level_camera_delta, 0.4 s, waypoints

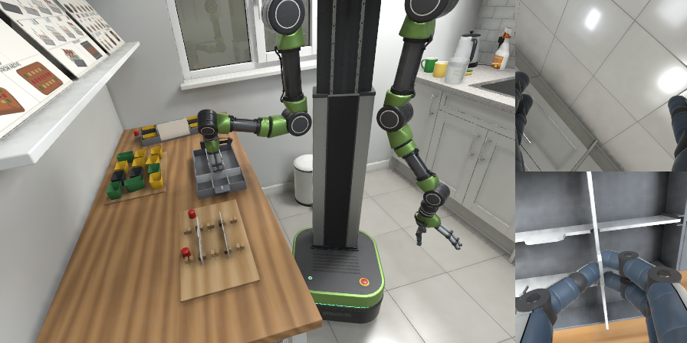R -232 610 1032, 3 100 -9, 23 -9 -97, 0, tips 0 -7 144, 12 6 146, -12 7 146. L 650 943 838, 36 87 -35, -62 50 61, 126, tips 0 75 145, 12 -74 147, -12 -74 147. Base. Camera 1539, -5 53 85, 100 10 0

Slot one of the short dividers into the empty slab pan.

R500514501500500500500t500521488i500481490m500483491 L500500500500500500500 B500500500
